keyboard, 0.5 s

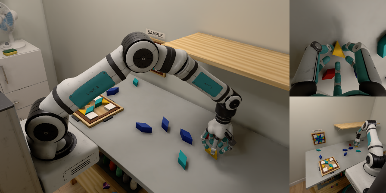R 336 676 694, 0 100 0, -70 0 71, 47, tips 0 -32 147, 30 -9 147, 19 25 147, -19 25 147, -30 -10 147. Base. Camera 722, 2 52 85, 100 -4 0

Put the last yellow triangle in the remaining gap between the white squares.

> d1 f21 s3 x1
